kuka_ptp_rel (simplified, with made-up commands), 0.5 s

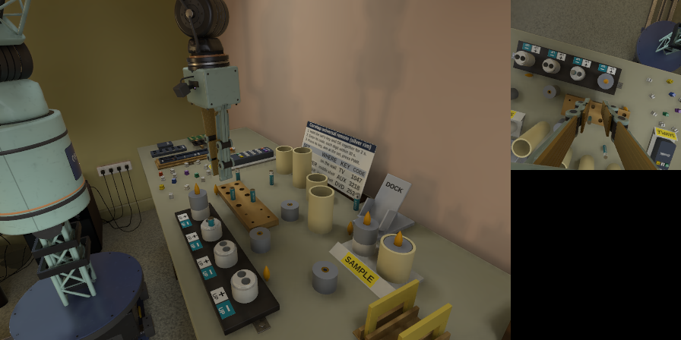R joints 46 41 113 -1 25 -52, 519 -512 140, 0 -1 -100, -13 99 -1, 30. Torso joints 154. Base. Camera 324 -1138 430, 38 82 -42, 89 -44 -6

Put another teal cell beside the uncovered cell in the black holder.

PTP_REL {A1 -9.10, A2 0.75, A3 2.39, A4 0.23, A5 -3.37, A6 -6.12}
GRIP(29.7)
